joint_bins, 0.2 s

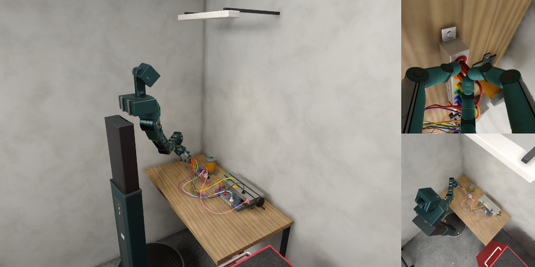R joints -36 33 63 -1 -96 74, 544 219 924, 52 -40 -76, 60 -47 65, 9, tips 0 -21 152, 8 5 147, -7 4 147. Torso joints 784. Base. Camera -620 -1319 1940, 60 71 -37, 77 -64 2

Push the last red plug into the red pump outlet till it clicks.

128 128 125 128 132 128 28 128 128 128 128 128 128 128 128 128 128 128 128 128
